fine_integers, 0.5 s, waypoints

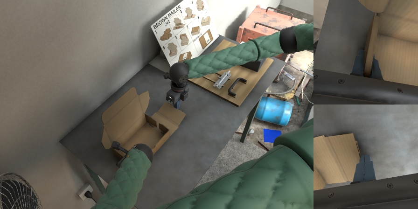R 681 127 22, -1 10 -100, 14 -99 -10, 0. L 633 478 19, 55 9 -83, 14 -99 -2, 10. Camera 125 673 1041, 49 -38 -79, -67 -74 -6
68081,12672,2219,-30356,-2158,54,0,63330,47806,1859,-29450,-1942,-8874,963

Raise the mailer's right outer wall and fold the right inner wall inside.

67893,15558,7040,-29293,-2094,165,4268,63470,47835,852,-29196,-1935,-9143,886
